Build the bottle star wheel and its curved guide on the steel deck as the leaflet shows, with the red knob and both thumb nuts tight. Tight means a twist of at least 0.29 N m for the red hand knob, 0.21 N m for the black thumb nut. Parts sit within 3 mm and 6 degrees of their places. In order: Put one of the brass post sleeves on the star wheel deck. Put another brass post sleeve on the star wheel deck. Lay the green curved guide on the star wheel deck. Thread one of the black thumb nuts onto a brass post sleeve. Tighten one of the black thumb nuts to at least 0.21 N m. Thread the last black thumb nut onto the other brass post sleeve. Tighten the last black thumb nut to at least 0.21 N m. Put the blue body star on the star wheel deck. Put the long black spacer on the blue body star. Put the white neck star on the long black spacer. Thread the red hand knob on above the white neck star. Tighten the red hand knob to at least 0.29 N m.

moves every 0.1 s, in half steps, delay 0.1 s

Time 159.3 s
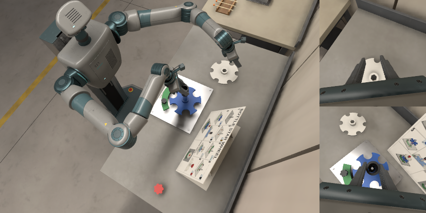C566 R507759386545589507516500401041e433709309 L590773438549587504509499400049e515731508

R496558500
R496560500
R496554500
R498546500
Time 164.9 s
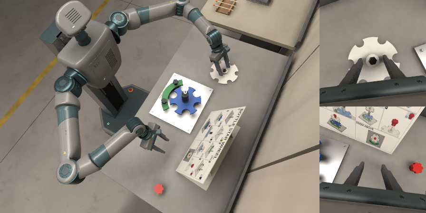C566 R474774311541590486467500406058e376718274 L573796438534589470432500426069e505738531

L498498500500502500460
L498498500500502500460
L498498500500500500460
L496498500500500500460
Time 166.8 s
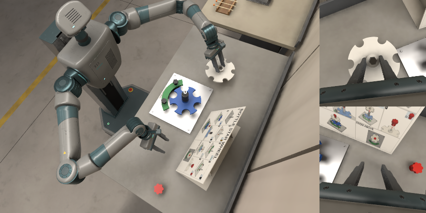C566 R474774311541590486467500406058e376718274 L560777430533589468428501430043e507732530

L404404429500526498500
L404404427500528498500e523466455
L402408423500526498500e528462441
L402412421498522500500e528462433
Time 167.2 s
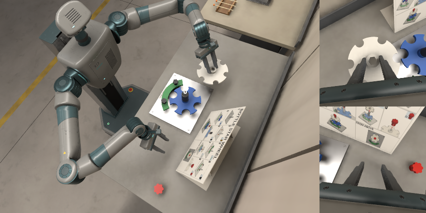C566 R474774311541590486467500406058e376718274 L545761419529589463419502441043e510726523

L401420417498518500500e528464425
L401424413500514502500
L397432413500510502500
L395442411500506504500
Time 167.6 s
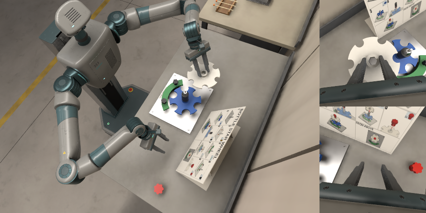C566 R474774311541590486467500406058e376718274 L529749404525589461414501449043e515720510

L393456411
L395472413
R498498502 L404496425
L422520439
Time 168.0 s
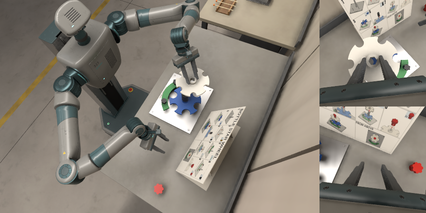C566 R474774311541590486467500406058e376718274 L512744390523589461414500449043e518716492

L447540462
L473552481e501530480
L488548496e500526502
L496538502e498522502
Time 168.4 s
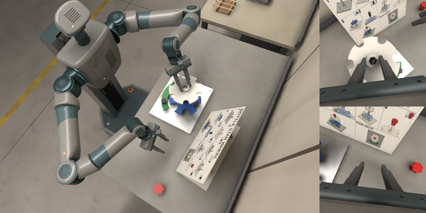C566 R474774311541590486467501406058e375718274 L505753385523589461414500450043e518720486

hold
L498508502
hold
hold
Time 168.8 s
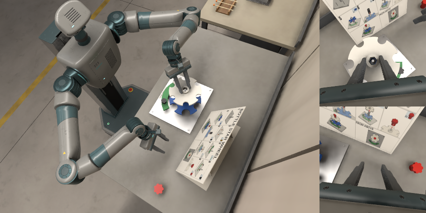C566 R474774311541590486467500406058e375718274 L505755385523589461414500450043e518721486

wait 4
L500496504
hold
hold
hold
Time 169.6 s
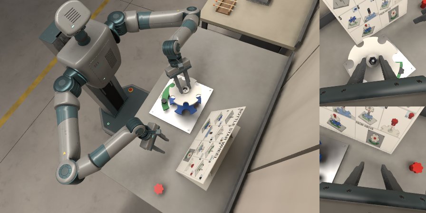C566 R474774311541590486467500406058e375718274 L506755385523589461414500450043e518721487

L498498502
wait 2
L498498502
L496502500502500500500
L496506500
L496508500
L498510502
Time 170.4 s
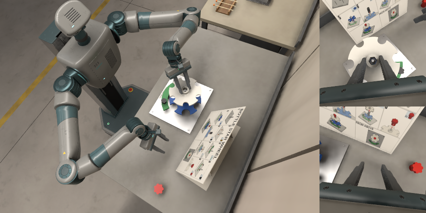C566 R474774311541590486467500406058e375718274 L505756385523589461414500450043e518722486

L498512502
L498512502
L498512502
L500510502
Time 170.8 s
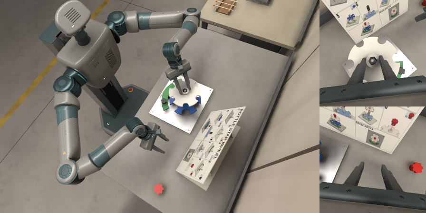C566 R474774311541590486467500406058e375718274 L505758385523589461414501450043e518723486

L498512502
L498510502
hold
hold
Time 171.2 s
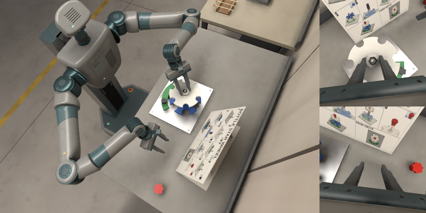C566 R474774311541590486467500406058e375718274 L505761385523589461414501450043e518725486

hold
hold
L498504502
L500510502500500500518
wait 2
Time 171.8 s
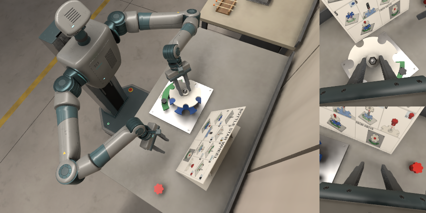C566 R474774311541590486467500406058e375718274 L505762385523589462414501450062e518726487

hold
L498500502
hold
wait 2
R496500486502504502520 L498480502
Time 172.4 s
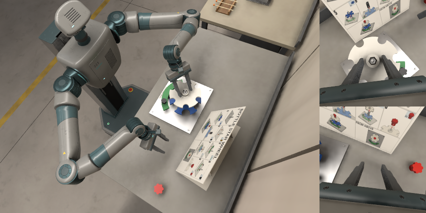C566 R474774311541590486467500406058e375718274 L505762385523589462414501450061e518726487

R493504468504508504500 L498458504
R488510440508514508500 L498424504
R483516417514520512500 L496404512500502500500
R477518397517528517500 L489404542502506500500
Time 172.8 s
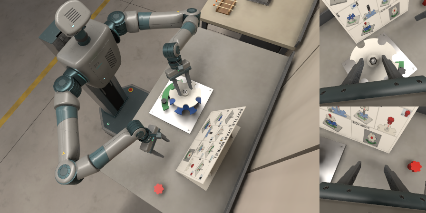C566 R473776305537592487462502407078e372718273 L505755385523589461414501450061e518720486

R474516385519534521500 L483418580504510500500
R472510377519540525500 L476444613504512502500
R472506375519542527500 L474462633504514502500
R474502379517542527500 L472474639506514504500e478486631
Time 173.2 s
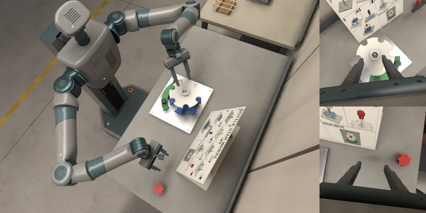C566 R469779285524597492445507417078e370719273 L503742397521590462411501454061e517714499

R474502383515540527500 L472476639506514504500
R475506393511534524500 L472474627506512504500
R479512407509528520500e544492507 L474472613506512504500
R482522429505522516500e538500509 L479476595
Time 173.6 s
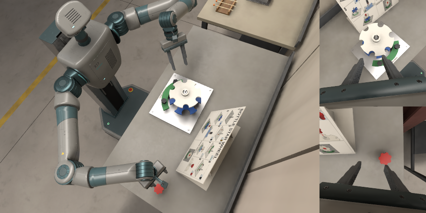C566 R465780265507600499426504433078e376718274 L498737421516591463408501462061e512711519

R488530450502518512500e534504507 L481478577504508502500
R493530470500512508500 L486482558
R495526484500508504500 L491488540
R498514494500504502500 L495492522
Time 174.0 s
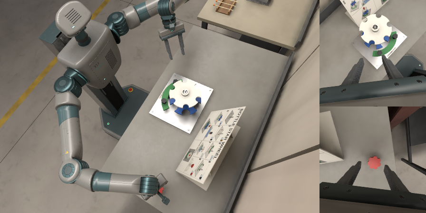C566 R463784258501600500421501439078e379719275 L496735431515592463406501465061e508711529

L496496512
hold
hold
hold
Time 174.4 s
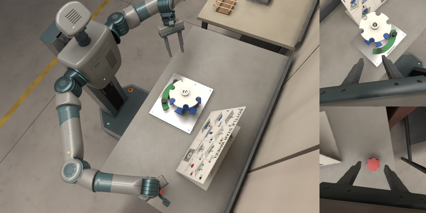C566 R463786257500600500420500440078e380719275 L496734433514592464406501465061e507710530

R494518502
R492536502500498500500
R492550502
R496550502
R498540502
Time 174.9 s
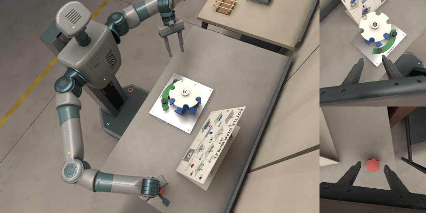C566 R463793257500600500421500439078e379723275 L496734433514592464406501465061e507710530

R500528502
R500514502
hold
hold
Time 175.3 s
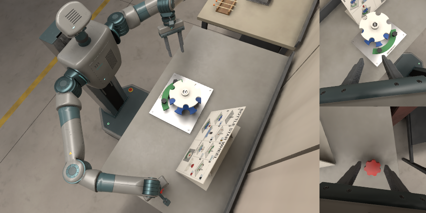C566 R463797258500600500421500439078e379724275 L496734433514592464406501465061e507710530

R498498502498500500460
R498498502500500500460
R498498500500500500460
R498498500500500500460
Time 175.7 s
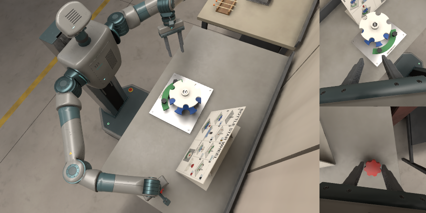C566 R463797258500600500421500439050e379724275 L496734433514592464406501465061e507710530

R498498502500500500490
R498498502500500500490
R498498502500500500490
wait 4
R498480502
R500460504500498500500
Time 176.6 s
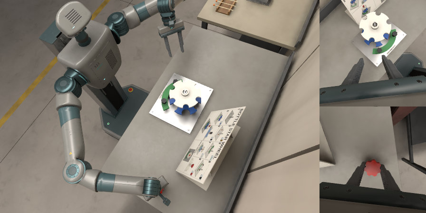C566 R463797258500600500421500439050e379724275 L496734433514592464406501465061e507710530

R505434522500484500500
R513420544500468500500
R522422571500450500500
R529436591500438500500
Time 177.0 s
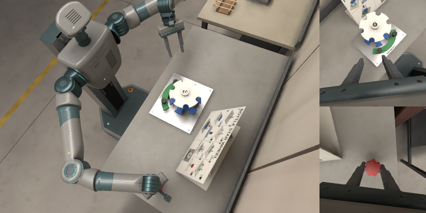C566 R465785263500600500430500428050e380720275 L495734433514592464406501465061e507710530

R531452601500432502500
R531462601500430502500
R531466597502430500500
R529468593502430500500
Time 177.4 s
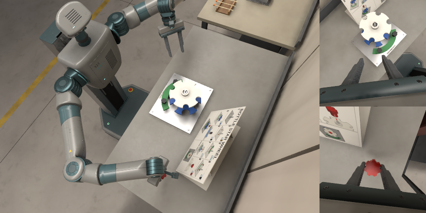C566 R470779279500600499463499407050e385717277 L496734433514592464406500465061e507710530

R527470591502430500500
R527472589500430500500
R525474585500430500500e545484517
R525474583500430500500
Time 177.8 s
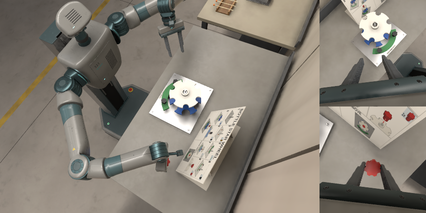C566 R475774294500600499503499400050e391715279 L496734433514592464406501465061e507710530

R523474581502430500500
R523476581502428500500
R523474579500428500500
R524474577500430500500
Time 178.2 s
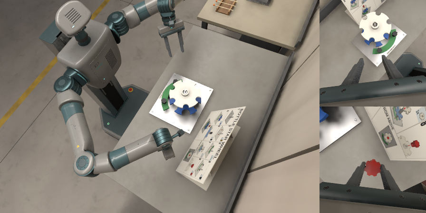C566 R479770307500600500542500409050e398713282 L496734433514592464406501465061e507710530

R524474577500430500500
R524474577502430500500
R524472577502430500500
R524472575500430500500
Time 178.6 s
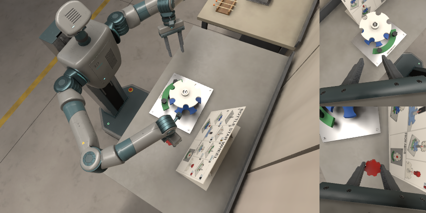C566 R483766320500600500575500433050e406711286 L496734433514592464406500465061e507710530

R522472575500430500500
R522474575500430500500
R522472577500430500500
R522472577500430500500
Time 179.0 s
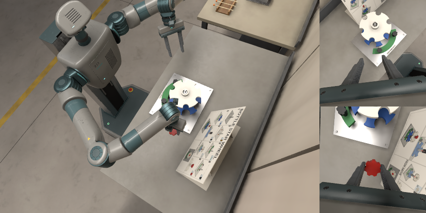C566 R487762332500600500595500468050e414709291 L496734433514592464406500465061e507710530

R524470577500430500500
R524470577500430500500
R524470577500428500500
R523470579502428500500e552478550
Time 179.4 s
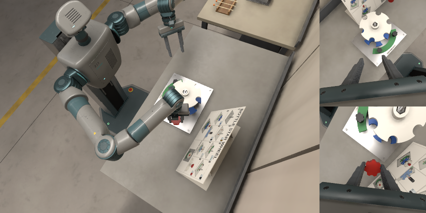C566 R492757346500600499599500513050e422706298 L496734433514592464406500465061e507710530

R523468583502430500500e546458552
R525466585500430500500e548452558
R525464587500430498500e548460560
R527464589500430498500e552472566
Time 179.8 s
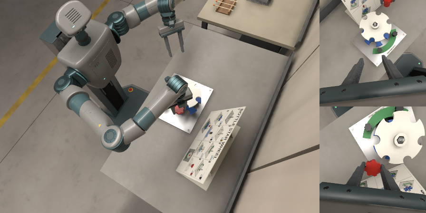C566 R496752358500600500588501547050e430699307 L496734433514592464406500465061e507710530

R527466593502430498500
R529466595500432500500
R529470595500436500500
R527478593500442500500
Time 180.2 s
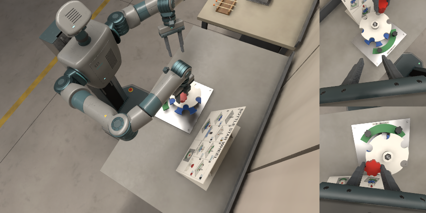C566 R502747376499600500560501580050e439696319 L496734433514592464406500465061e507710530

R521496579500452498500
R516512561500464498500
R509522534500476498500
R503522516
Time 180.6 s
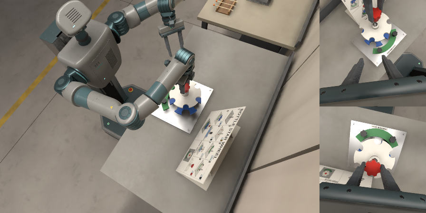C566 R505749385500600500543500590050e444697328 L496734433514592464406500465061e507710530

R498516504
hold
hold
R498498500
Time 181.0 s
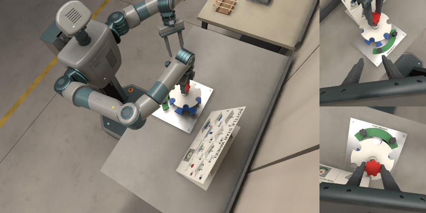C566 R505750386500600500542500591050e445698328 L496734433514592463406500465061e507710530

hold
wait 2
R494498498502500500500
R494500498
R494504498
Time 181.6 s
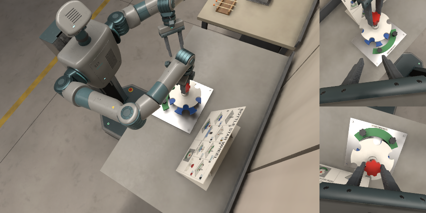C566 R505751386500600500542500591050e444698327 L496734433514592463406500465061e507710530

R496508498
R496512500
R496512500
R496512500
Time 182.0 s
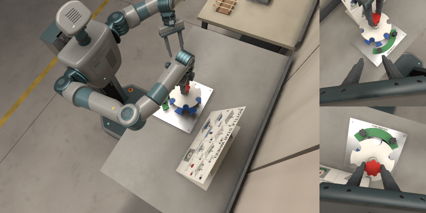C566 R505753386500600500542500591050e444699327 L496734433514592464406500465061e507710530

R496510498
R498508498
R498508500
R496506500
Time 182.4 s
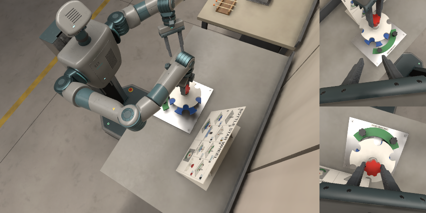C566 R505754385500600500542500591050e445701327 L496734433514592464406500465061e507710530

R498498500
hold
hold
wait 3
R498498500500544500500
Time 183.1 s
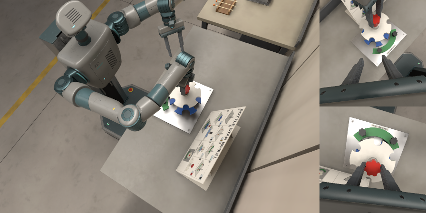C566 R505754385500600500542500591050e445701327 L496734433514592464406500465061e507710530

R498498500500588500500
R498498500500622500500
R498498500500634500500
R498498500500636502500
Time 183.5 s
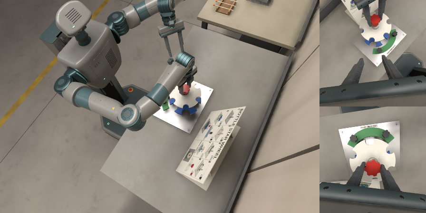C566 R505754385500600500584500554050e444699327 L496734433514592464406500465061e507710530

R498498500500638502500
R496498500500638502500
R496498500500638502500
R496498500500638502500
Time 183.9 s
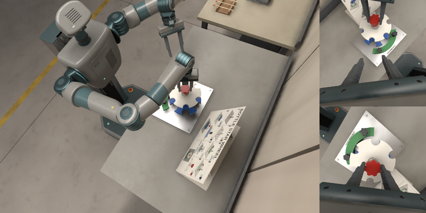C566 R505754385500600500598500479050e444697327 L496734433514592464406500465061e507710530

R496498500500640502500
R496498500500640502500
R496498500500640502500
R496498500500638502500e498480506
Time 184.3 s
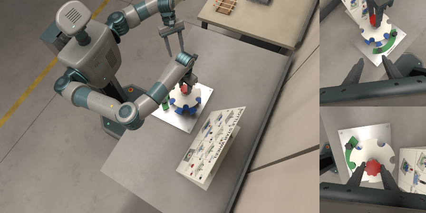C566 R505754385500600500554500416050e443694327 L496734433514592464406500465061e507710530

R496498500500638502500
R496498500500638502500
R496498500502638502500
R496498500500638502500
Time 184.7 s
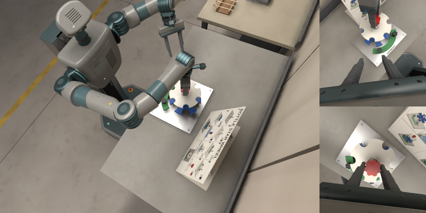C566 R505754385500600500478500402050e443690328 L496734433514592464406500465061e507710530

R496498500500638502500
R496498500500640502500
R498498500500640500500
R498498500500638500500
